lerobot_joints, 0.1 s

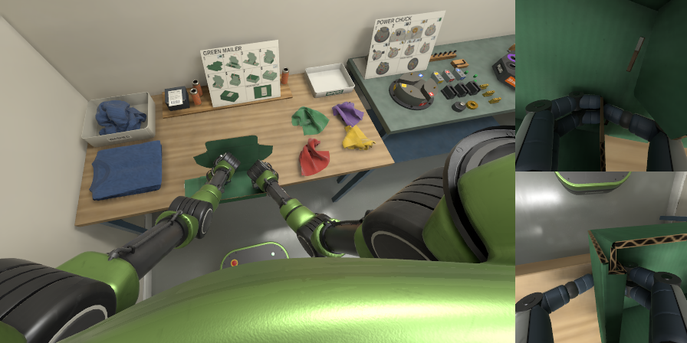R joints -20 2 71 -29 -80 -59, 454 -118 808, 13 20 -97, 0 98 20, 12, tips 0 -16 127, 12 13 129, -12 13 127. L joints -26 25 36 -36 -83 -43, 512 94 797, 9 2 -100, -13 99 1, 0, tips 0 9 123, 12 -7 124, -12 -4 126. Torso joints 803. Base. Camera 85 -14 1787, 41 -9 -91, -21 -98 0
{"right_j1.pos": -20.3, "right_j2.pos": 2.5, "right_j3.pos": 70.9, "right_j4.pos": -29.4, "right_j5.pos": -79.9, "right_j6.pos": -59.5, "right_grip.pos": 10, "right_thumb_x.pos": 0.0, "right_thumb_y.pos": -16.3, "right_thumb_z.pos": 127.4, "right_index_x.pos": 11.5, "right_index_y.pos": 12.9, "right_index_z.pos": 129.4, "right_middle_x.pos": -11.5, "right_middle_y.pos": 12.9, "right_middle_z.pos": 126.9, "left_j1.pos": -25.5, "left_j2.pos": 24.5, "left_j3.pos": 35.6, "left_j4.pos": -36.2, "left_j5.pos": -83.0, "left_j6.pos": -43.3, "left_grip.pos": 0, "left_thumb_x.pos": 0.0, "left_thumb_y.pos": 8.9, "left_thumb_z.pos": 122.8, "left_index_x.pos": 11.5, "left_index_y.pos": -6.7, "left_index_z.pos": 123.8, "left_middle_x.pos": -11.5, "left_middle_y.pos": -4.2, "left_middle_z.pos": 126.0, "t1.pos": 803.3, "forward.pos": 0.0, "left.pos": 0.0, "turn_left.pos": 0.0}

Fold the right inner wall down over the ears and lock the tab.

{"right_j1.pos": -23.3, "right_j2.pos": 4.4, "right_j3.pos": 68.1, "right_j4.pos": -33.4, "right_j5.pos": -83.3, "right_j6.pos": -56.0, "right_grip.pos": 0, "right_thumb_x.pos": 0.0, "right_thumb_y.pos": -12.1, "right_thumb_z.pos": 125.5, "right_index_x.pos": 11.5, "right_index_y.pos": 12.8, "right_index_z.pos": 129.2, "right_middle_x.pos": -11.5, "right_middle_y.pos": 12.8, "right_middle_z.pos": 126.9, "left_j1.pos": -25.8, "left_j2.pos": 27.3, "left_j3.pos": 28.3, "left_j4.pos": -36.9, "left_j5.pos": -79.8, "left_j6.pos": -40.2, "left_grip.pos": 0, "left_thumb_x.pos": 0.0, "left_thumb_y.pos": 0.0, "left_thumb_z.pos": 120.3, "left_index_x.pos": 11.5, "left_index_y.pos": -1.2, "left_index_z.pos": 124.4, "left_middle_x.pos": -11.5, "left_middle_y.pos": -0.7, "left_middle_z.pos": 124.5, "t1.pos": 801.8, "forward.pos": 0.0, "left.pos": 0.0, "turn_left.pos": 0.0}
